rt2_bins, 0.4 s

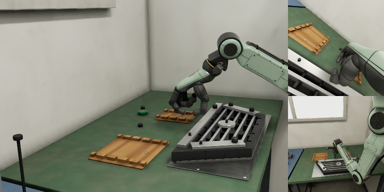R 583 125 72, -1 0 -100, 99 -13 -1, 13, tips 23 33 129, 23 79 130, 8 52 89, -13 48 80. Base. Camera 387 1175 417, 31 -92 -25, -95 -31 -4

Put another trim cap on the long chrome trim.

0 188 65 129 128 128 128 226 128 128 127 128 128 128 128 128 128 128 128 128 128 128 128
